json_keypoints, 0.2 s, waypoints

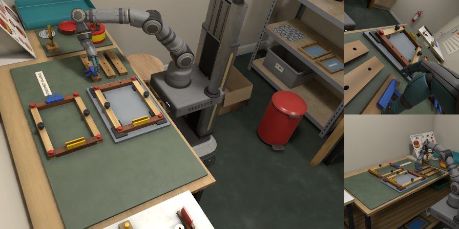R 505 -54 70, 0 1 -100, 0 100 1, 81, tips 12 -9 104, 20 87 105, 5 87 105. Base. Camera 880 1080 985, -43 -56 -71, -86 50 13
{"arm": {"points": [505.3, -55.3, 190.3, 505.1, -104.8, 69.9, 505.4, -4.2, 70.6], "thumb": [12.5, -8.6, 103.6], "index": [20.0, 87.3, 104.9], "middle": [5.5, 87.0, 105.4]}, "base": [0.0, 0.0, 0.000]}

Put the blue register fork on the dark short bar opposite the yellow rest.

{"arm": {"points": [505.2, -56.2, 187.8, 504.7, -105.9, 67.6, 505.0, -5.3, 68.1], "thumb": [12.5, -8.8, 104.4], "index": [19.9, 87.2, 105.0], "middle": [5.4, 87.3, 105.4]}, "base": [0.1, -0.2, 0.000]}
